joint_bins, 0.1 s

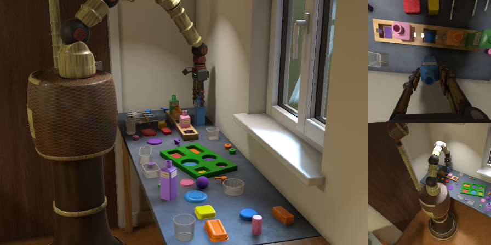R joints -13 46 27 71 0 34 10, 682 148 912, 1 0 -100, -4 100 0, 47. Torso joints 396. Camera -248 -2188 1633, 32 89 -32, 94 -34 0

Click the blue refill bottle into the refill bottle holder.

128 125 128 130 128 129 128 69 128
